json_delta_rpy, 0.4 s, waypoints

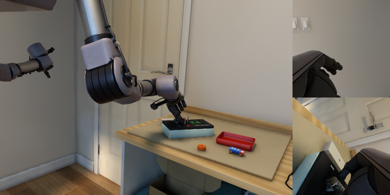R 457 -419 875, 34 -42 -84, 87 49 11, 3, tips 14 33 124, 21 58 126, 5 43 71, -11 40 63, -27 37 57. L 517 407 1005, 61 14 -78, -8 -97 -24, 96, tips 15 12 123, 26 -105 124, 5 -106 125, -16 -106 122, -40 -102 103. Base. Camera -479 -624 1151, 91 36 -20, 37 -93 5

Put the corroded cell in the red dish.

{"right": {"position": {"x": -0.1, "y": 0.0, "z": 6.8}, "grip": 0.00, "thumb": {"thumb_x": 4.0, "thumb_y": 27.0, "thumb_z": -11.0}, "index": {"index_x": -2.0, "index_y": -26.0, "index_z": -14.0}, "middle": {"middle_x": 0.0, "middle_y": 0.1, "middle_z": -5.1}, "ring": {"ring_x": 0.0, "ring_y": 0.0, "ring_z": -5.1}, "little": {"little_x": 0.0, "little_y": 0.0, "little_z": -2.8}}, "left": {"position": {"x": 0.1, "y": 0.0, "z": 0.1}}, "base": {"forward": 0.0, "left": 0.1, "turn_left": 0.0}}
